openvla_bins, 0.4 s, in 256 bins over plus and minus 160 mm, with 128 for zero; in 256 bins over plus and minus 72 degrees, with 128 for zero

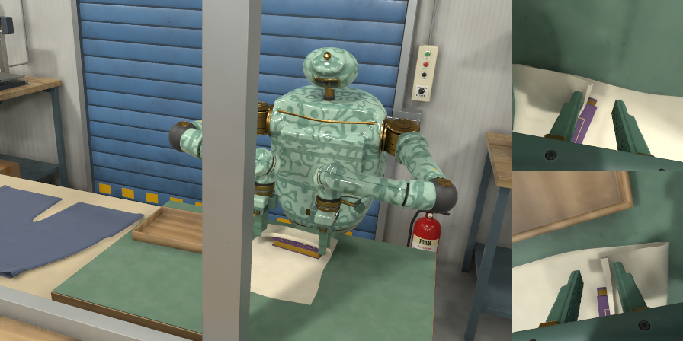R 14 173 1497, -4 93 37, 35 -33 87, 37. L 192 214 1409, -4 93 36, -36 33 -88, 37. Base. Camera 745, 4 -93 -36

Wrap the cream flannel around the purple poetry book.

101 138 65 128 128 128 87 111 136 68 128 128 128 86 128 128 128
